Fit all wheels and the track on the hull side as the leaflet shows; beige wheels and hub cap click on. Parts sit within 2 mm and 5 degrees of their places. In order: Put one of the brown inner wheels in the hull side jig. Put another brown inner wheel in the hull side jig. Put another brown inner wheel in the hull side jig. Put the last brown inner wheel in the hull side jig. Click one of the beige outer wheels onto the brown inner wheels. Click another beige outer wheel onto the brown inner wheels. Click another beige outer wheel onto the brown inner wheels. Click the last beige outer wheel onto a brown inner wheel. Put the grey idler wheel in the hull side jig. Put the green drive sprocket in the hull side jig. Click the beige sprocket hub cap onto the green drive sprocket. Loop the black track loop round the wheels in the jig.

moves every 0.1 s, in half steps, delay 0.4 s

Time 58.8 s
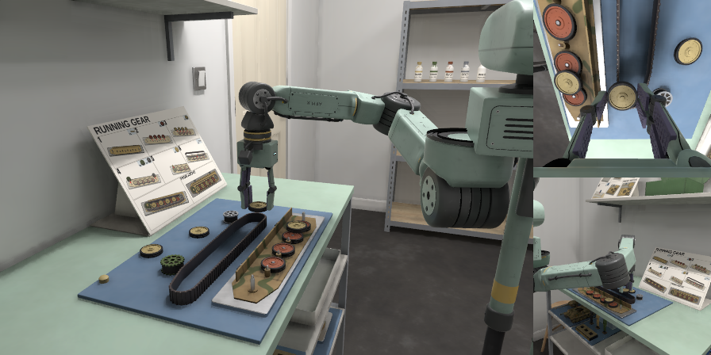C517 R496582465499600501407499536047e582534493

R528524453
R513522475
R504512492
hold
R500502500
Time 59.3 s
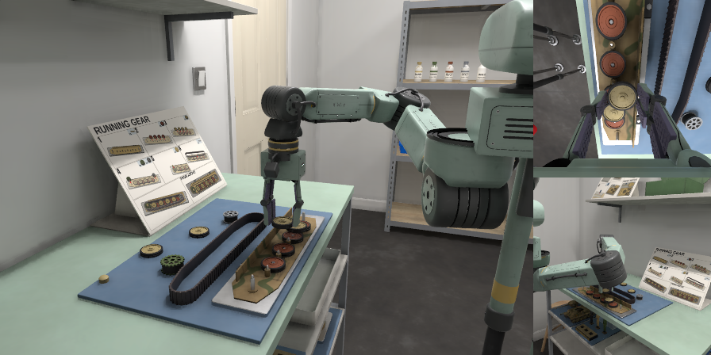C517 R509585445500600501407499536047e585533493

hold
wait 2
R500504500
R502506500
R502510498
R500510500
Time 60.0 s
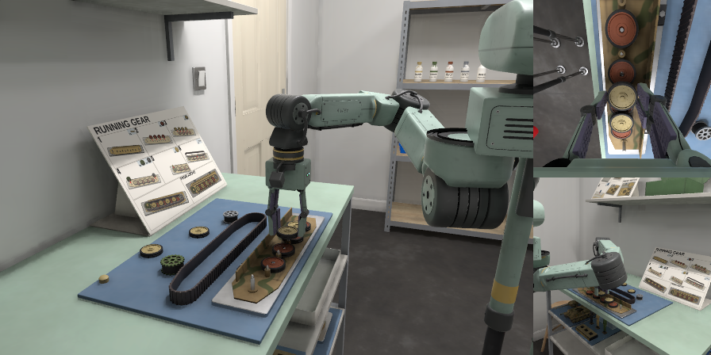C517 R510587443500600500407500536047e585534493

R498512500
R500512500
R500514500
R500516500
R500520500
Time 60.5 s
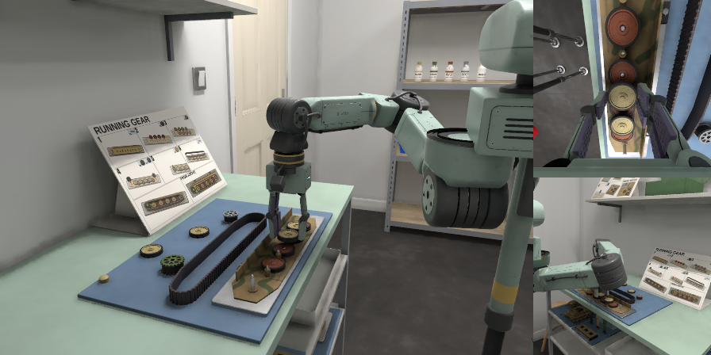C517 R510590443500600500407500536047e585535493

R500524500
hold
R500520500
hold
hold
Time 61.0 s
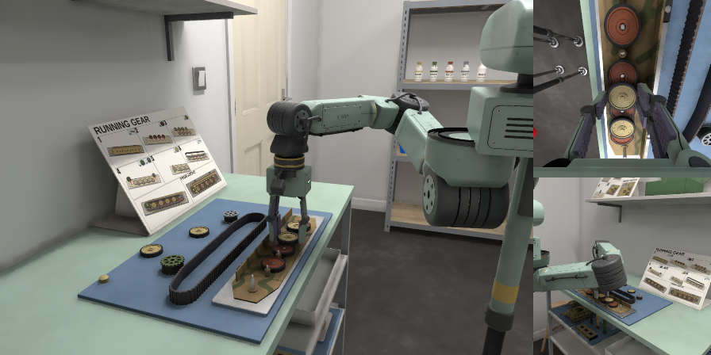C517 R510591443500600500407500536047e585535493

R500506500
R500496500
R500494500
hold
hold
R500496500500500500510
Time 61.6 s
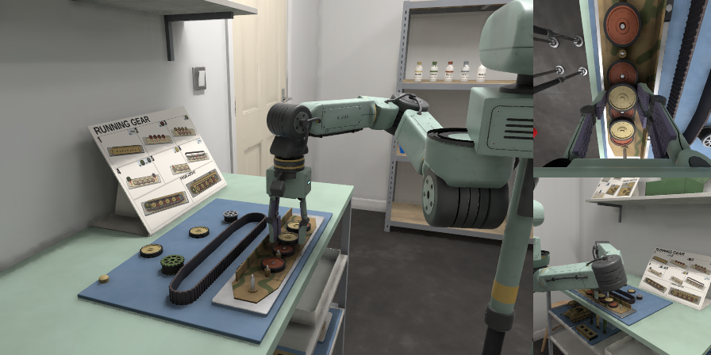C517 R510592443500600500407500536047e585536493

R500498500500500500508
hold
R500502500
hold
hold
hold
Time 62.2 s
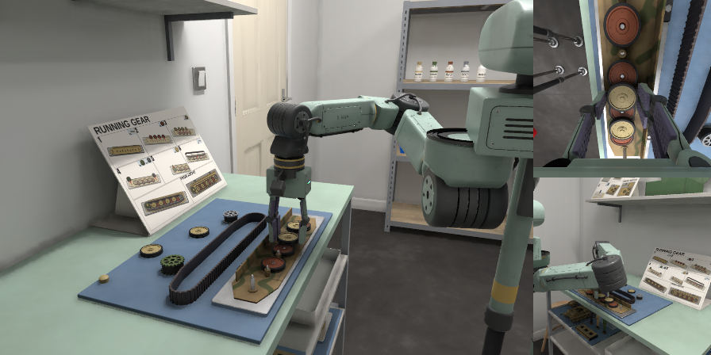C517 R510591443499600500407499536054e585535493

hold
R500486500
R494470502500500500505
R469460513
R439462525
R414476538
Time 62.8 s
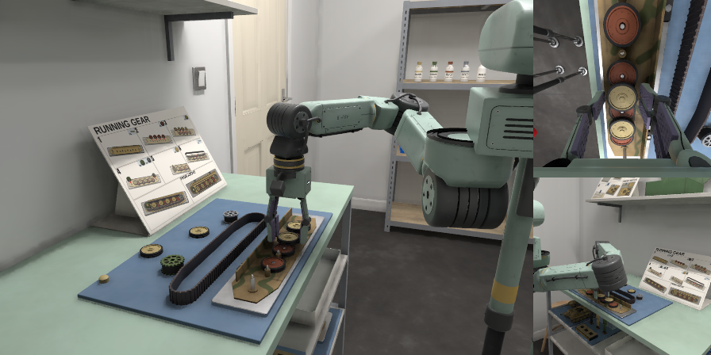C517 R510590443500600500407500536055e585535493

R404492542
R396500545
R396502545
R398500545
R396502545
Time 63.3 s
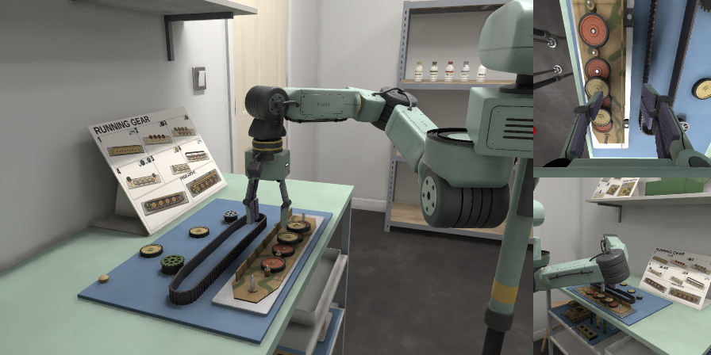C517 R494583450500600500407501536060e573532492

R396508545
R404518542
R433530529
R461538516
R486528507
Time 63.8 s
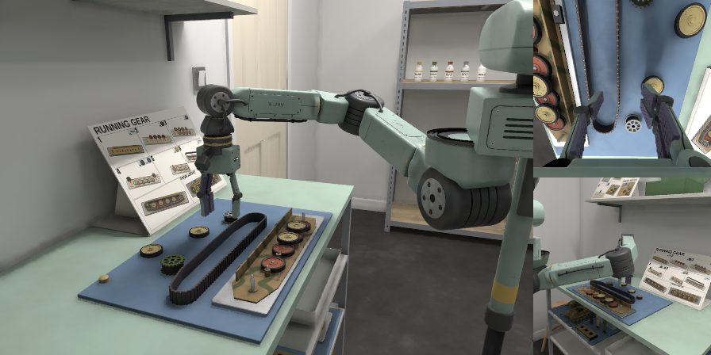C517 R467584462501600499407501536060e552534488

R496512504
hold
hold
hold
R500512500
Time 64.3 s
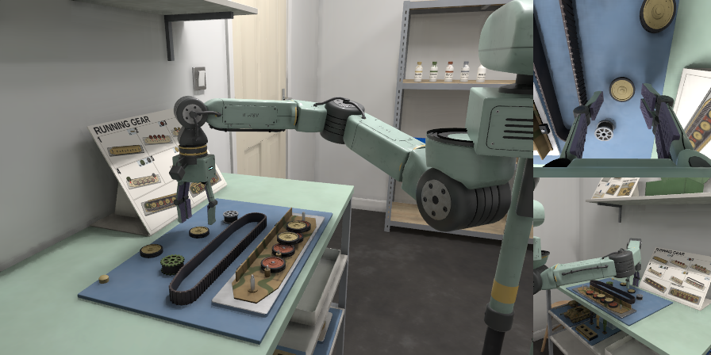C517 R457590466500600500407500536060e545537486

R500522500
R500530500
R500528500
R502522500
R500514500500500500478
R500508500
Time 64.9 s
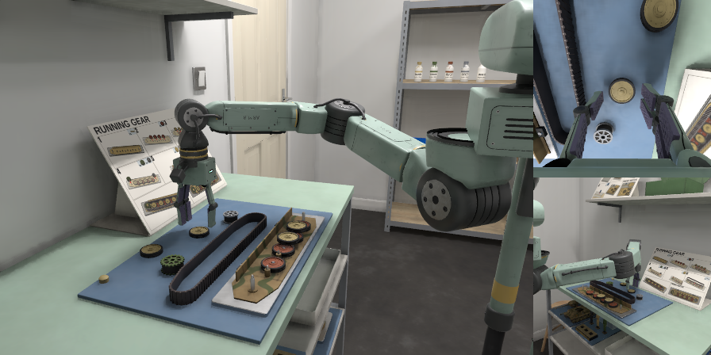C517 R457593466500600500407500536060e545539486

R500504500
R500502500
hold
hold
hold
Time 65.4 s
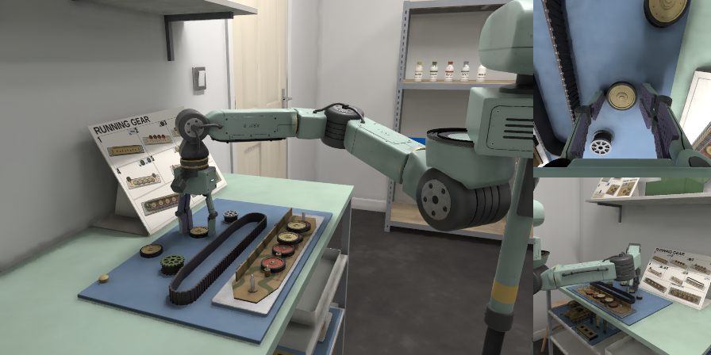C517 R457597466500600500407500536051e545541487

hold
R500490500
R500476500
R500462500
R504454498
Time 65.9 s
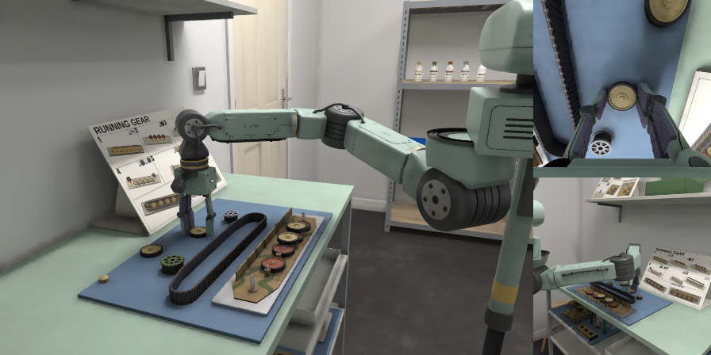C517 R457597466500600500407500536047e545541487

R521446483
R544448464
R569464445
R583484436
R587498430
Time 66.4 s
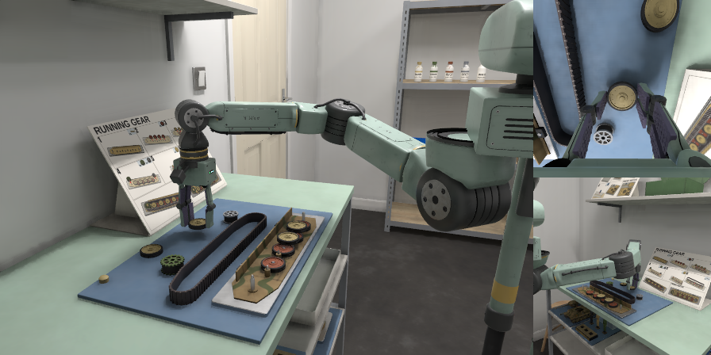C517 R458589466500600500407500536047e546536486

R589500428
R592500426
R589502428
R587504430
R585506430
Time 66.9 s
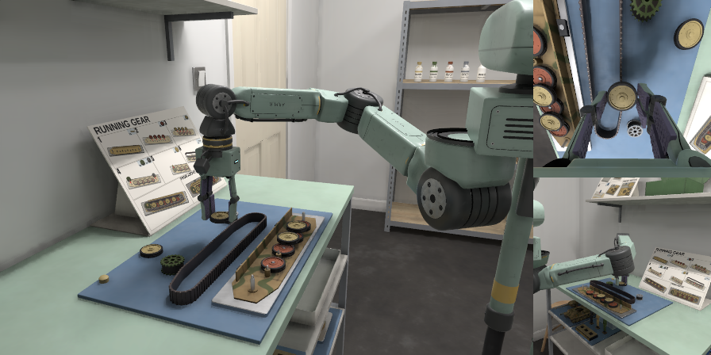C517 R477583450499600501407499536047e560531489

R573514441
R550524460
R525522479
R508514492
hold
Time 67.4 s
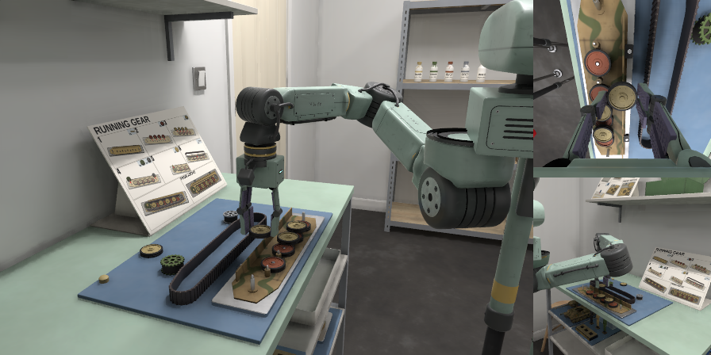C517 R500583432499600501407499536047e569528490

R500502500
hold
hold
hold
R500504500
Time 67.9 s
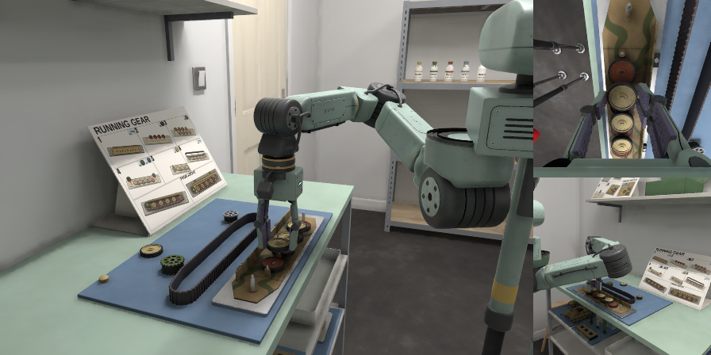C517 R504587428500600500407500536047e569529491

R500508498
R500510498
R500510500
R500512500
R500514500
R500514500
R500516500
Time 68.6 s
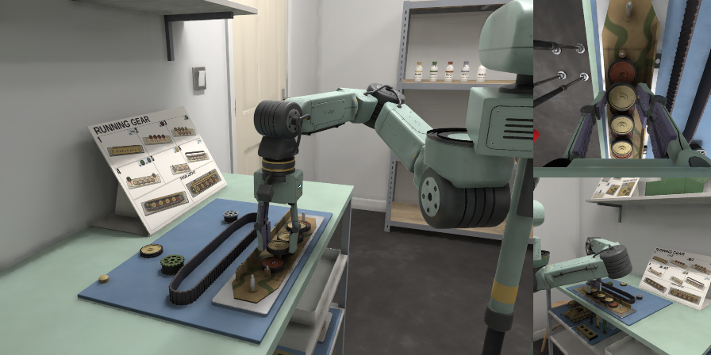C517 R504589428500600500407500536047e569530491

R500520500
R500524500
hold
R500522500
hold
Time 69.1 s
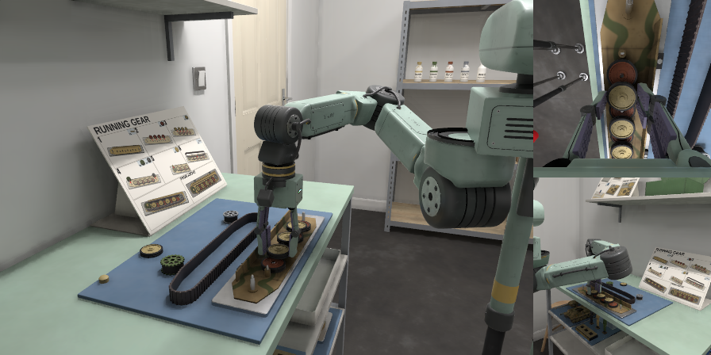C517 R504591428500600500407499536047e569531491

hold
R498506500
R500496500
R500494498
hold
hold
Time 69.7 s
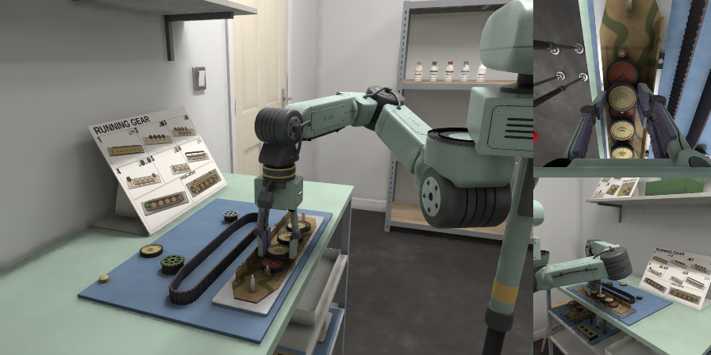C517 R504592428500600500407499536047e569531491

R498498500498500500510
R498500500498500500508
hold
hold
hold
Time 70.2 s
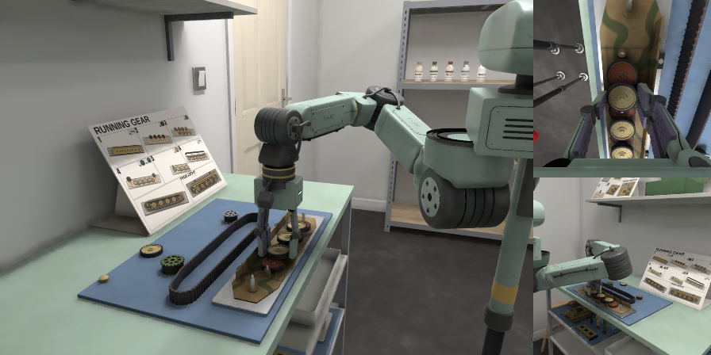C517 R504592428500600500407500536049e569531491

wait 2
R500494500
R502488500
R502482500
R494476500500500500504
R466468506
R433466515
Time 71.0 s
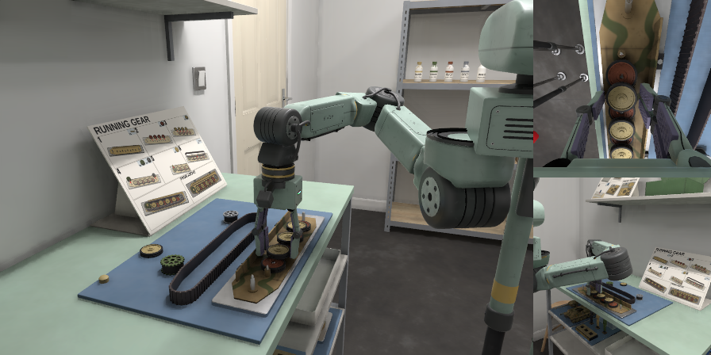C517 R504591428500600499407500536055e569531491

R407478520
R395492521
R391500523502500500500
R387500523
R389500523
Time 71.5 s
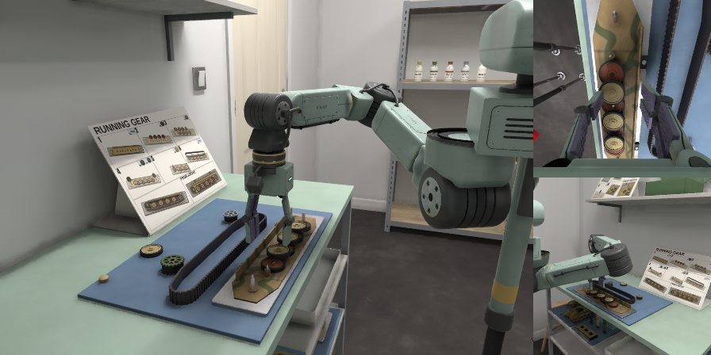C517 R495584430500600499407500536059e561528489

R387500525
R387502523
R387504523
R389508523
R397518523
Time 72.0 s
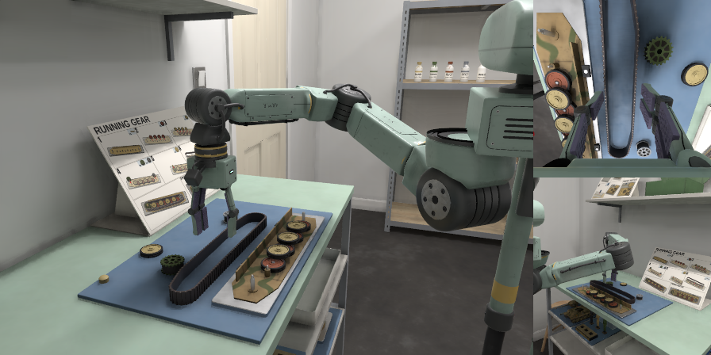C517 R466583436501600499407501536059e541530482

R427530515
R458538508
R482528505
hold
hold
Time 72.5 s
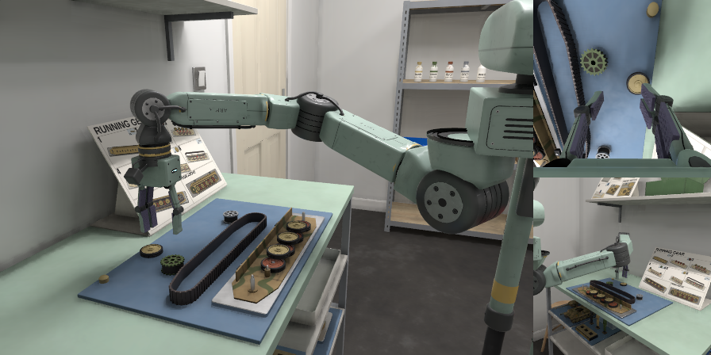C517 R438585442501600499407501536059e522535470

hold
hold
R500512500
R500522500
R502528500
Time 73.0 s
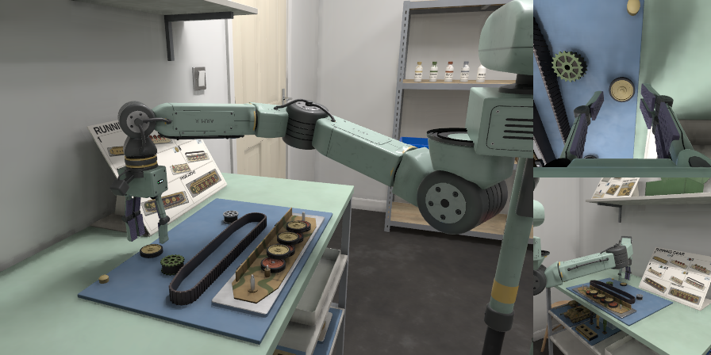C517 R435590443500600500407500536059e521536469

R502528500
R500522500
R498514500500500500479
R500508500
hold
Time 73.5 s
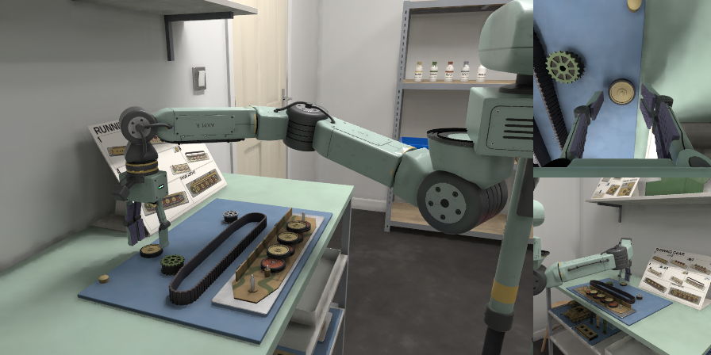C517 R435594443500600500407500536059e521539470

R500502500
hold
hold
R500490500
R500476500
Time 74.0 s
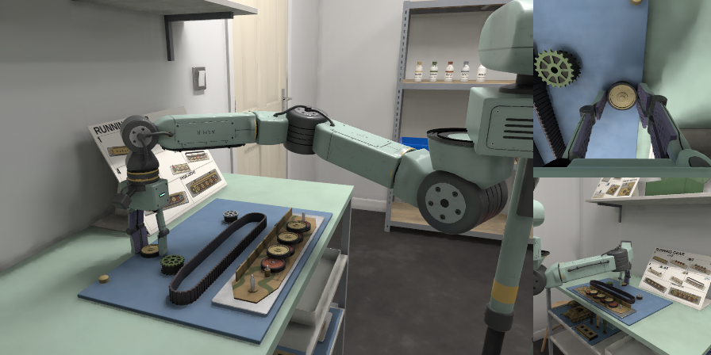C517 R435597443500600500407500536048e521540470

R500462500
R504452498
R525448487
R551448476
R576466466
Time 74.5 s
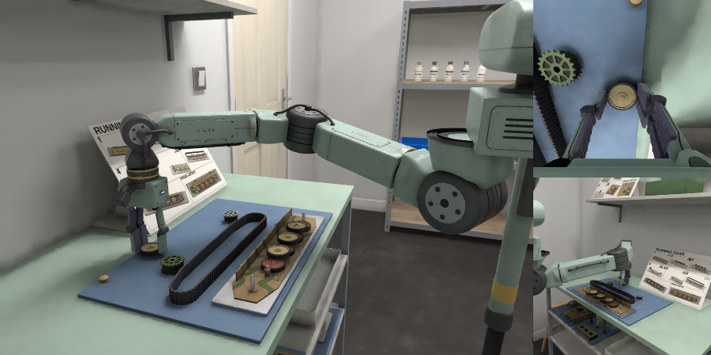C517 R435594443500600500407500536047e521538470

R592484458
R600498455
R602500453
R600500455
R602500453
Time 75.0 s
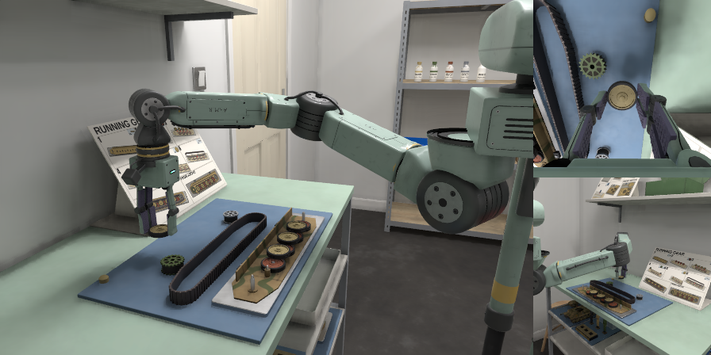C517 R447583437499600501407499536047e531531475

R602500453
R602502453
R602502453
R596506454
R578516464
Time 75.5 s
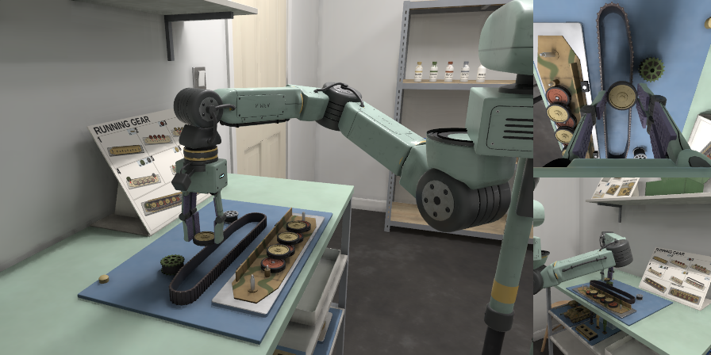C517 R473583425499600501407499536047e544527482

R555524475
R529522487
R508514494
hold
R500502500
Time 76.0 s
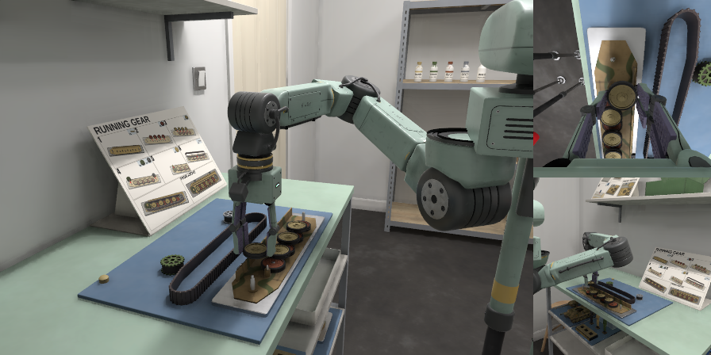C517 R496585414499600501407499536047e553525485

hold
hold
hold
R500502500
R500506500
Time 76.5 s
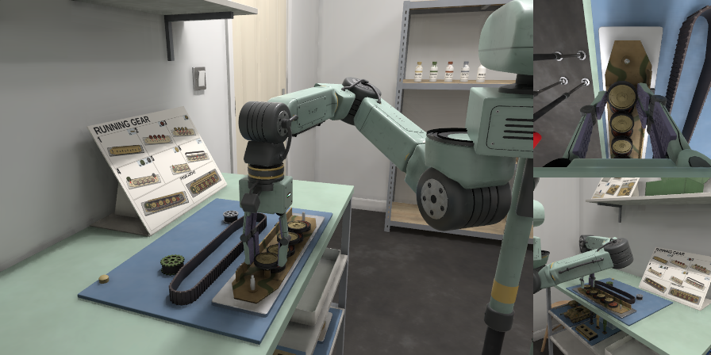C517 R498587413500600500407500536047e553526485

R500510500
R500510500
R502510500
R500512500
R500516502
R500516500
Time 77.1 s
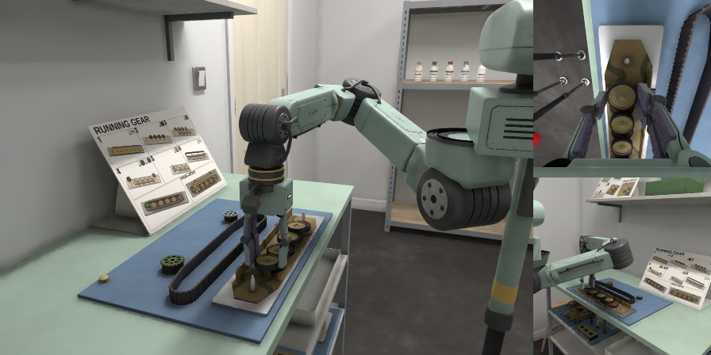C517 R499589413500600500407500536047e552527486

R500520500
R500524500
hold
hold
hold
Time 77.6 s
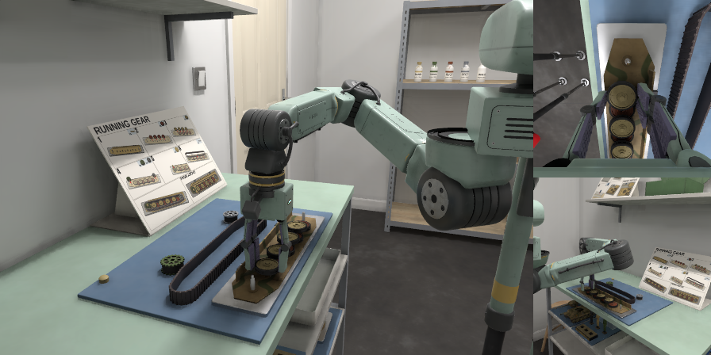C517 R499591413500600500407500536047e552527486

R500506502
R500496500
R500494500
hold
hold
